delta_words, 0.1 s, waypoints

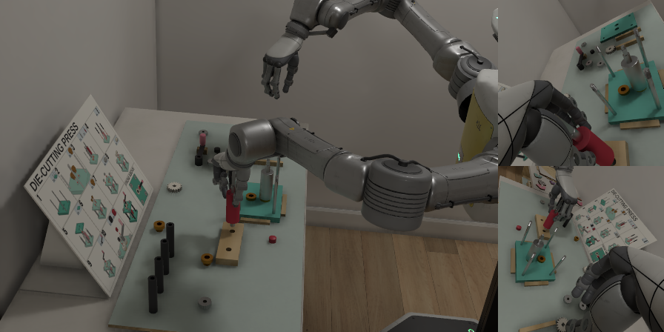R 122 725 1613, -1 100 0, -71 0 -71, 29, tips 15 28 135, 25 73 136, 7 74 135, -11 44 71. L 6 834 1255, 0 100 0, 41 0 -91, 23, tips 15 -31 134, 26 -71 135, 7 -69 134, -11 -46 61. Base. Camera 958, 3 51 86, 100 -5 0

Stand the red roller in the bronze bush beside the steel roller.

R right 0 tipaway 0 open 1t499500500i501501500m500499500r500500500 L right 2 up 9 away 4 ccw 1 close 14t502475491i498513496m500511496r500500499 B499499500
